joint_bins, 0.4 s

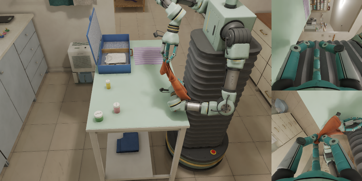R joints 108 -7 -90 96 -113 85 55, 404 208 1200, 20 30 -93, -87 -39 -31, 0, tips 0 -3 147, 2 10 146, -11 2 149. L joints 1 26 -22 93 -94 96 -96, 289 53 929, -20 -98 0, 49 -10 87, 15, tips 0 16 147, 14 -8 147, -13 -8 146. Torso joints 496. Base. Camera 616 1196 1855, -4 -75 -66, -100 5 -1

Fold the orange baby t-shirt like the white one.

110 131 114 126 115 114 129 89 128 128 128 128 128 128 128 128 128 116 132 130 135 129 126 123 27 128 128 128 128 128 128 128 128 128 128 128 128 128
